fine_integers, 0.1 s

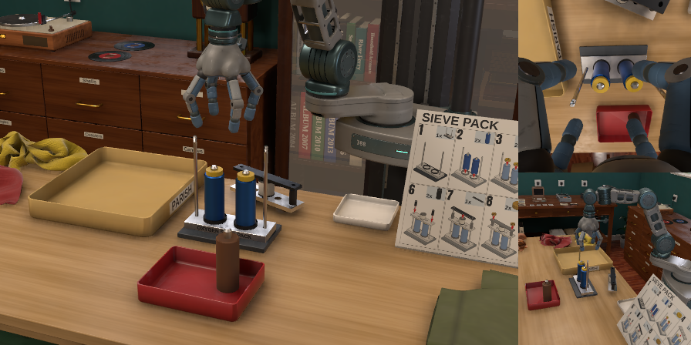R 592 -161 261, 0 0 -100, 58 81 0, 95, tips 0 -57 157, 57 0 157, 0 57 157, -57 0 158. Base. Camera 1859 668 777, -79 -46 -39, -51 86 1
59233,-16115,26097,9646,29876,14,9492,0,-5723,15748,5666,0,15709,0,5668,15749,-5667,0,15770,0,0,0

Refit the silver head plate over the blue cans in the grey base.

53665,-15501,24899,10885,29432,7,9504,0,-5726,15751,5703,0,15670,0,5762,15698,-5749,0,15697,-1,1,3
